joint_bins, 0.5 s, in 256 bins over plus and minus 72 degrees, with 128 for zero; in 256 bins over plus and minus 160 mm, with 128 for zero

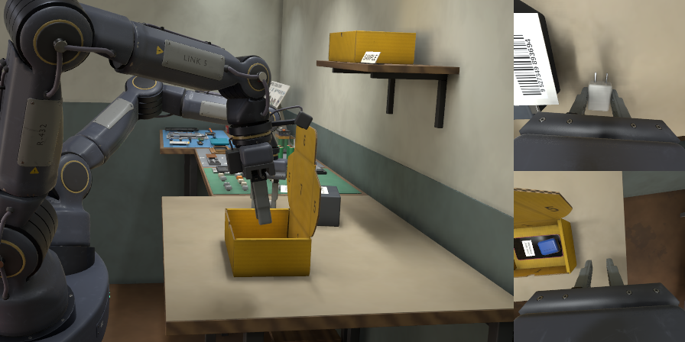R joints 6 14 29 99 -32 70 33, 447 -170 142, 17 -1 -98, -2 -100 1, 26. L joints 44 46 53 72 -56 82 -96, 539 384 16, 0 -1 -100, -96 28 0, 40. Torso joints 390. Base. Camera 287 -1143 404, 15 97 -19, 99 -14 3

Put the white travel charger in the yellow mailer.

128 128 128 128 128 128 128 60 120 118 128 114 137 145 134 81 128 128 128 128
